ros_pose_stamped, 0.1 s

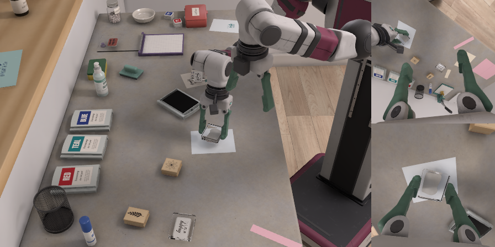R 474 -224 44, 24 10 -97, 38 -92 0, 54. L 525 -55 306, 0 0 -100, 0 100 0, 100. Camera 1176 451 964, -49 -56 -67, -72 69 -5
right_pose: {position: {x: 0.4742, y: -0.2236, z: 0.0440}, orientation: {x: -0.973, y: -0.193, z: -0.126, w: 0.026}}
right_gripper: {position: 0.0537}
left_pose: {position: {x: 0.5254, y: -0.0550, z: 0.3063}, orientation: {x: 0.000, y: -1.000, z: 0.000, w: 0.001}}
left_gripper: {position: 0.1000}

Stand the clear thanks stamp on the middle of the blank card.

right_pose: {position: {x: 0.4737, y: -0.2246, z: 0.0318}, orientation: {x: -0.973, y: -0.193, z: -0.126, w: 0.025}}
right_gripper: {position: 0.0391}
left_pose: {position: {x: 0.5255, y: -0.0544, z: 0.3064}, orientation: {x: 0.001, y: -1.000, z: 0.000, w: 0.001}}
